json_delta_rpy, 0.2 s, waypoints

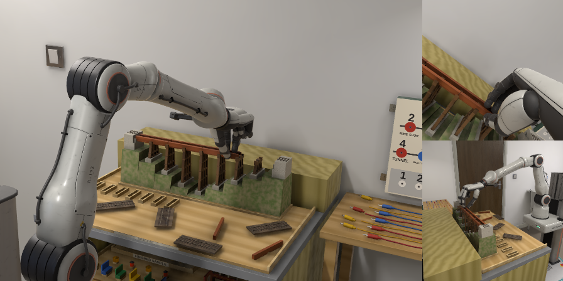R 794 -10 1042, 40 3 -92, 91 8 40, 10, tips 22 51 176, 34 82 178, 9 81 178, -14 61 79, -31 59 72. Base. Camera -714 -717 1597, 85 43 -30, 46 -89 3

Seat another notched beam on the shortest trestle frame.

{"arm": {"position": {"x": 2.5, "y": 0.1, "z": 3.9}, "rotation": {"roll": -0.3, "pitch": -0.8, "yaw": 0.0}, "grip": 0.09, "thumb": {"thumb_x": 0.1, "thumb_y": -0.2, "thumb_z": 0.0}, "index": {"index_x": 0.0, "index_y": 0.3, "index_z": 0.1}, "middle": {"middle_x": 0.0, "middle_y": 2.6, "middle_z": 0.0}, "ring": {"ring_x": 0.0, "ring_y": -2.0, "ring_z": 5.5}, "little": {"little_x": 0.5, "little_y": -2.0, "little_z": 5.0}}, "base": {"forward": 0.0, "left": -0.1, "turn_left": 0.0}}
